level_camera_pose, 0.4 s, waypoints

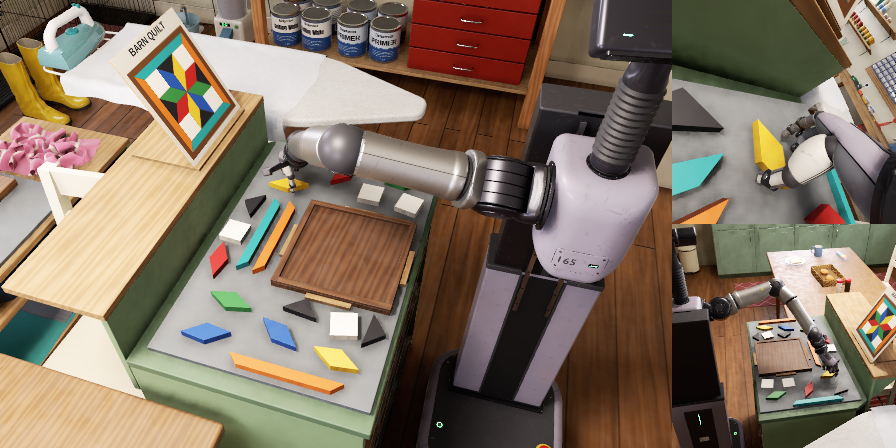R -120 958 1094, 0 100 0, -34 0 94, 38, tips 13 5 105, 13 74 105, 5 37 62, -9 34 56. Base. Camera 1846, 0 71 70, 100 0 0
R470739523500600500466500594038t500500500i500500500m500500500r500500500 B500500500

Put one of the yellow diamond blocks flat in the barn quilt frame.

R470744523m500500501r500500499
